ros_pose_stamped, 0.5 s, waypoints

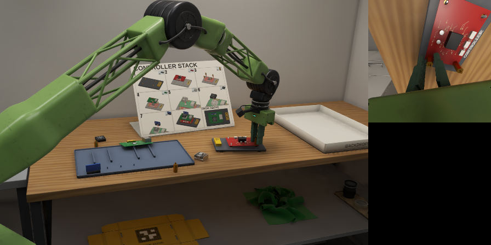R 1035 -267 845, -1 1 -100, 38 92 0, 21. Base. Camera -244 -797 1402, 78 52 -33, 56 -83 2
pose: {position: {x: 1.0351, y: -0.2665, z: 0.8454}, orientation: {x: -0.194, y: -0.981, z: -0.004, w: 0.007}}
gripper: {position: 0.0205}
base: {forward: 0.0000, left: 0.0000, turn_left: 0.000}

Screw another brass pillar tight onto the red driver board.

pose: {position: {x: 1.0352, y: -0.2670, z: 0.8459}, orientation: {x: 0.207, y: -0.978, z: -0.005, w: 0.005}}
